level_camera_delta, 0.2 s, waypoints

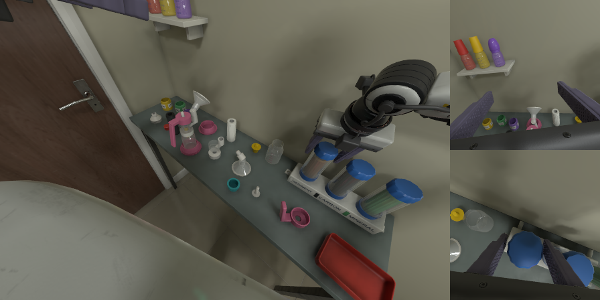R 299 351 296, 16 94 30, 89 0 -46, 71. L -191 24 343, 43 29 85, 88 6 -47, 128. Base. Camera 507, 0 75 66, 100 0 0

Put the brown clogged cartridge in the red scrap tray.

R503500497500556500500 L500500500500500500500 B500500500
